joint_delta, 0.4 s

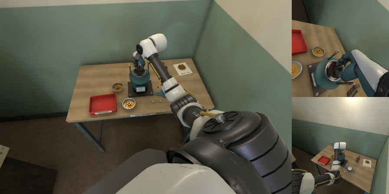R joints 29 26 89 32 -80 -9, 565 -376 193, 0 0 -100, 99 17 0, 10, tips 15 34 124, 25 60 126, 6 57 124, -10 41 57, -21 41 51. Torso joints 418. Base. Head -36 54. Camera 54 -48 732, 47 -35 -81, -59 -81 0

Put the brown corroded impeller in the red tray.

R553520545518410530490t503522491i497487495m500493497r500502499l500500500 B500500500
